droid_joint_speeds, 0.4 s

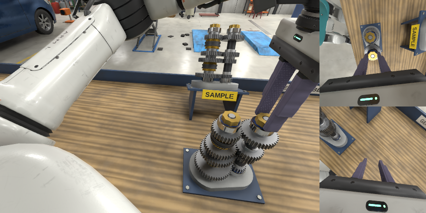R joints 96 42 -86 77 -74 75 -31, 593 -173 145, 19 41 -89, 91 -41 0, 46. L joints 111 15 -83 82 -71 104 -165, 446 33 240, 0 0 -100, 83 56 0, 35. Torso joints 318. Base. Head 40 40. Camera 135 55 457, 58 49 -65, 65 -76 0

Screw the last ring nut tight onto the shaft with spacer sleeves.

[0.00, 0.00, 0.00, 0.00, 0.00, 0.00, 0.00, 0.64, 0.01, 0.00, -0.01, -0.01, 0.01, -0.01, 0.09, 0.61, 0.000, 0.000, 0.000, 0.000, 0.00, 0.00]
